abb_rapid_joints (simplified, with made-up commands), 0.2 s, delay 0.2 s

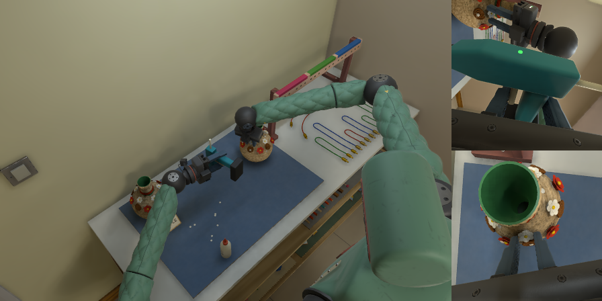R joints 83 51 -98 103 -112 86 -56, 791 -332 935, 10 -26 -96, -93 -35 0, 24. L joints 50 30 -62 98 139 -45 12, 723 -114 1061, -20 -98 0, 1 0 100, 46. Torso joints 757. Base. Camera 53 427 2083, 51 -42 -75, -67 -74 -4
T_ROB_R: MoveAbsJ [82.7,51.2,-98.0,102.8,-112.1,86.2,-55.8], v10, fine, tool0;
T_ROB_R: g_MoveTo 23.8;
T_ROB_L: MoveAbsJ [50.4,30.4,-62.0,98.1,138.8,-45.4,12.2], v10, fine, tool0;
T_ROB_L: g_MoveTo 46.1;
Set_torso [756.8];
Set_base [0.0,0.0,0.0];

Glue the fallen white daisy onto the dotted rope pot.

T_ROB_R: MoveAbsJ [82.4,51.2,-98.1,102.5,-112.3,85.9,-56.1], v10, fine, tool0;
T_ROB_R: g_MoveTo 23.6;
T_ROB_L: MoveAbsJ [50.4,30.4,-61.9,97.9,138.9,-45.4,12.2], v10, fine, tool0;
T_ROB_L: g_MoveTo 45.3;
Set_base [-0.1,0.0,0.0];
